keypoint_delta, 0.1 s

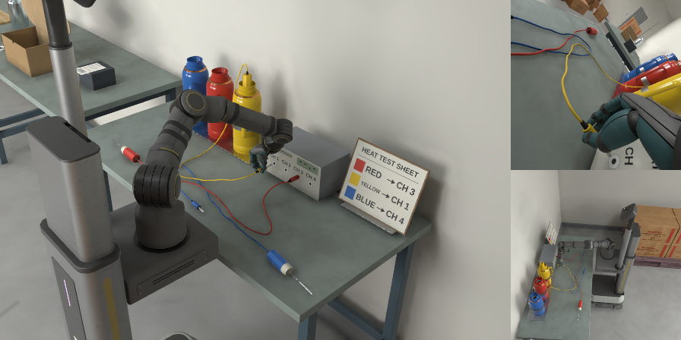R 22 1029 1644, 9 99 8, -69 0 73, 9, tips 13 28 104, 18 50 106, 3 50 105. Base. Camera 1083, 0 53 85, 100 -1 0

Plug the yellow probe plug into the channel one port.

R509500509495499508508499495t502521491i499486494m500494497
